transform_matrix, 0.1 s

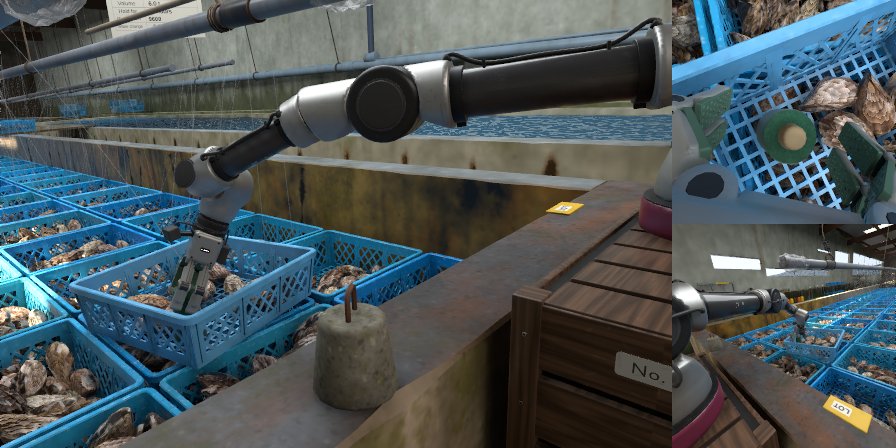R 1048 273 235, 21 42 -88, 88 -47 -1, 104. Camera 192 666 619, 69 -67 -27, -71 -70 -6
matrix: 0.418 0.885 0.207 1.048 0.780 -0.466 0.418 0.273 0.467 -0.013 -0.884 0.235; gripper: 0.104

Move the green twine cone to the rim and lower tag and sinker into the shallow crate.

matrix: 0.418 0.884 0.209 1.049 0.779 -0.467 0.419 0.273 0.468 -0.012 -0.884 0.231
